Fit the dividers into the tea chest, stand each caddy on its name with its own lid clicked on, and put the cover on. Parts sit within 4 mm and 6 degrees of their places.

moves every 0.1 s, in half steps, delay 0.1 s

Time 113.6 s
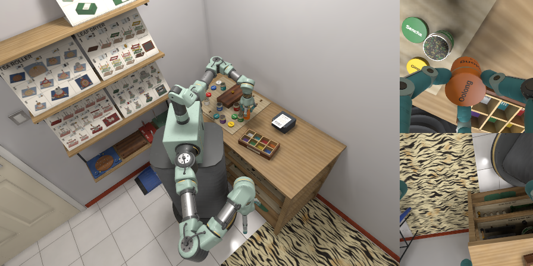C549 R510760349500600500505500600143t500418647i571541647m429541647e459723307 L540790533500600500597500522042t500528645i526487646m476483645e493723589

L569496366
L568498368
L569496366
L569496366
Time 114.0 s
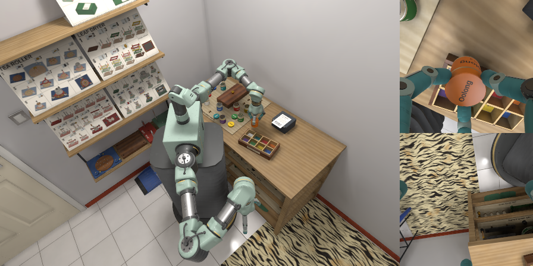C549 R510760349500600500505500600143t500418647i571541647m429541647e459723307 L551790513500600500597500522042t500528645i526487646m476483645e513723575

L569496366
L568496368501500498500
L567498372
L562498378
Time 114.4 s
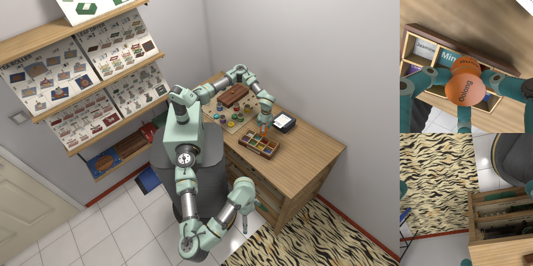C549 R510760349500600500505500600143t500418647i571541647m429541647e459723307 L562790493499600500597500522042t500528645i526487646m476483645e529723558

L552498398
L538496422
L523496453
Li469518482m531519482
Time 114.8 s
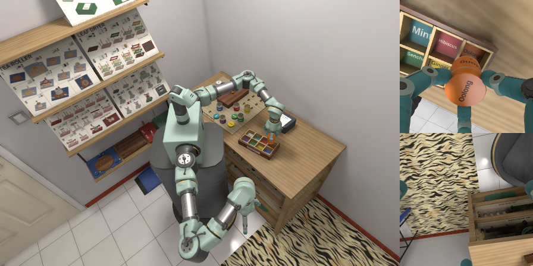C549 R510760349500600500505500600143t500418647i571541647m429541647e459723307 L570790477500600501597500522042t500528645i526487646m476483645e538724541

hold
hold
hold
hold
hold
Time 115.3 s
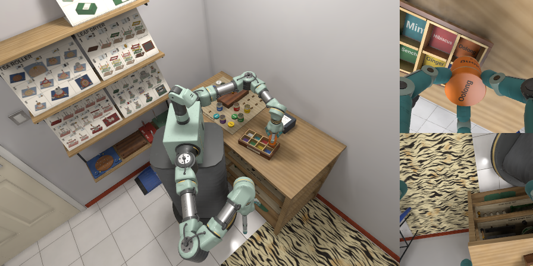C549 R510760349500600500505500600143t500418647i571541647m429541647e459723307 L572790476500600500597500522042t500528645i526488646m477482645e539724538

hold
L498498506
hold
hold
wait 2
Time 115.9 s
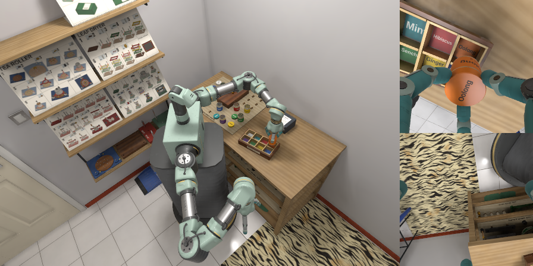C549 R510760349500600500505500600143t500418647i571541647m429541647e459723307 L572790476500600500597500522042t500528645i526488646m477482645e539724538

L504506512
L509516521498500499500
L508528523i467516482m529520482
L504536517
L501542509
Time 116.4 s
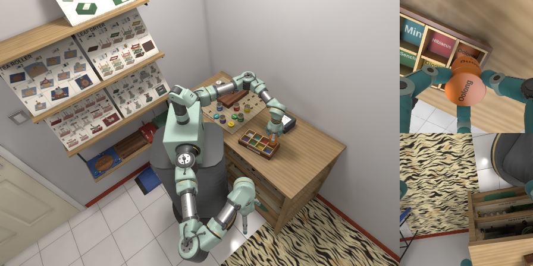C549 R510760349500600500505500600143t500418647i571541647m429541647e459723307 L573792478500600500597500522042t500528645i526487646m476482645e538725539

L499546504
L499550502
L497550501
L497550501
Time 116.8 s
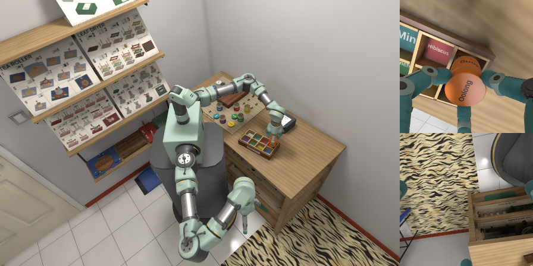C549 R510760349500600500505500600143t500418647i571541647m429541647e459723307 L573799479500600500597500522042t500528645i526487646m476483645e538729540

L497542501
L497530503
hold
hold
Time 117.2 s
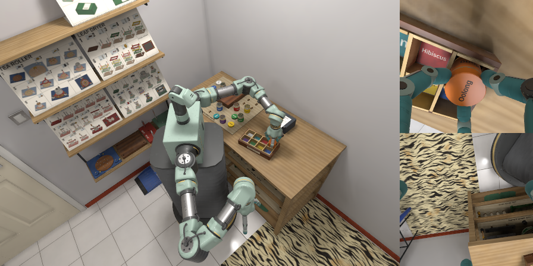C549 R510760349500600500505500600143t500418647i571541647m429541647e459723307 L573806479500600500597500522042t500528645i526487646m476483645e538734539

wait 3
Lt500480492i475513488m523515488
Lt500493498i491505497m509505497
Lt500501500i501500500m499500500
Lt500502500i502499500m499499500
Lt500503500i502499500m498499500
Lt500503500i503498500m497498500
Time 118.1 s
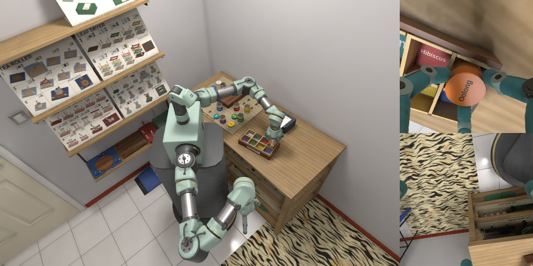C549 R510760349500600500505500600143t500418647i571541647m429541647e459723307 L573807479500600500597500522046t500530646i528486646m474482646e538734539

Lt500506500i504497500m495499500
Li503497500
Lm497501500
Lm498501501
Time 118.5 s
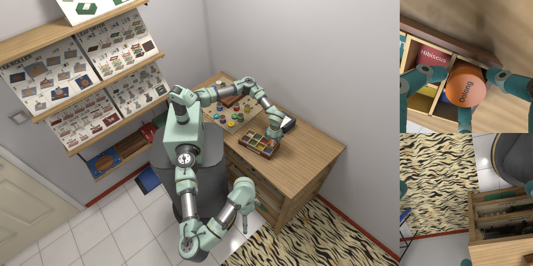C549 R510760349500600500505500600143t500418647i571541647m429541647e459723307 L573807479500600500597500522056t500536646i532483646m470480646e538735539

L499494502t500500501i500499501
L499474502
L496450505i500499500
L486430524
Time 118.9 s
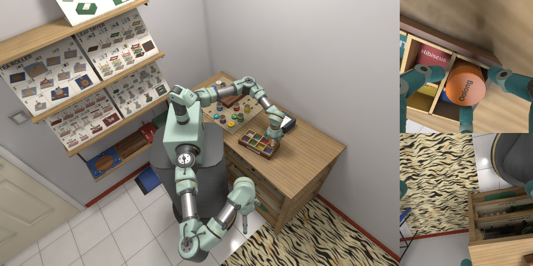C549 R510760349500600500505500600143t500418647i571541647m429541647e459723307 L573806479500600500597500522058t500537647i532482647m468481647e538734539

L473422550
L456438583
L441458608
L432480626
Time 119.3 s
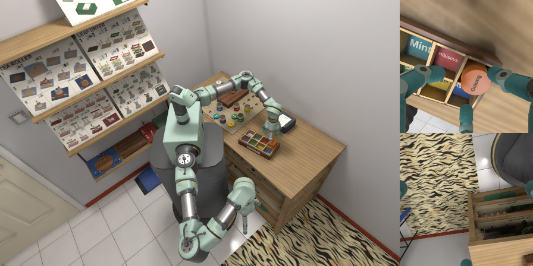C549 R510760349500600500505500600143t500418647i571541647m429541647e459723307 L569795486501600500598499522058t500537647i532482646m468481647e536728546

L427490632
L426496634
L426498634
L426498634
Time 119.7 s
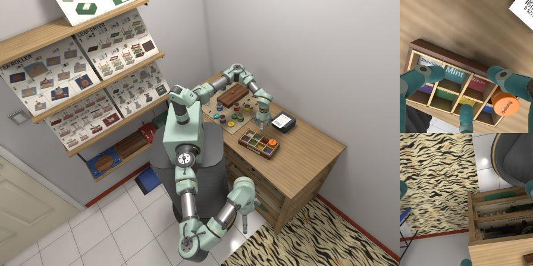C549 R510760349500600500505500600143t500418647i571541647m429541647e459723307 L559794506501600499597499522058t500537647i532482646m468481647e524726564

L426498634
L426498634
L426498634
L426498634
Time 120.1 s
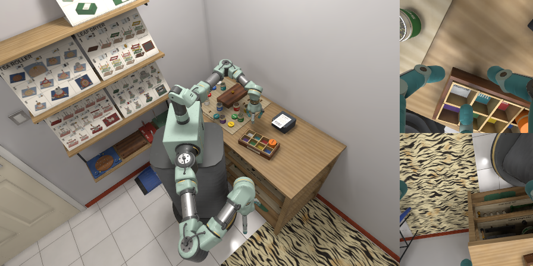C549 R510760349500600500505500600143t500418647i571541647m429541647e459723307 L548794526501600499597499522058t500537647i532482646m468481647e507725580

L426498634
L425498633
L425498633
L425498633
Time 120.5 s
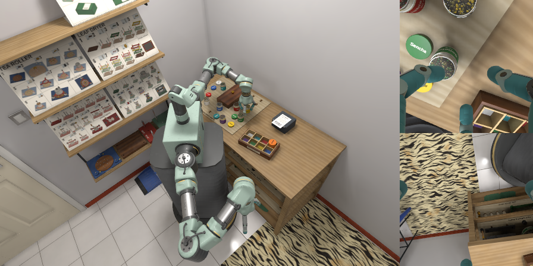C549 R510760349500600500505500600143t500418647i571541647m429541647e459723307 L537794546501600499597500522058t500537647i532482646m468481647e486726591

L426498634
L426498634
L426498634e377512511
L427498632e386514504
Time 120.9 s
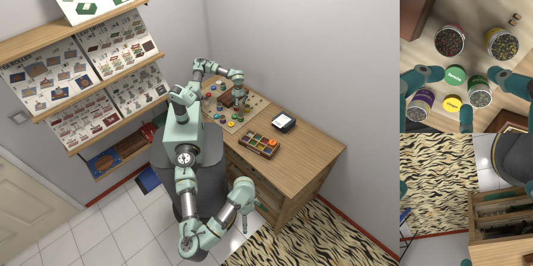C549 R510760349500600500505500600143t500418647i571541647m429541647e459723307 L526794567501600499597500522058t500537647i532482646m468481647e465727597

L427498632e397516499
L427498632
L425498633
L425498633
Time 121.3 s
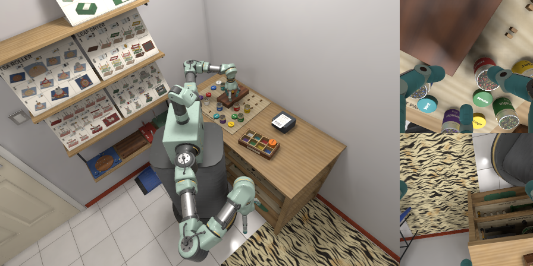C549 R510760349500600500505500600143t500418647i571541647m429541647e459723307 L515794587500600499597500522058t500537647i532481646m468481647e448729597

L425496633e433500490
L426498634502500501500e444500490
L427496632e460502492
L427498632
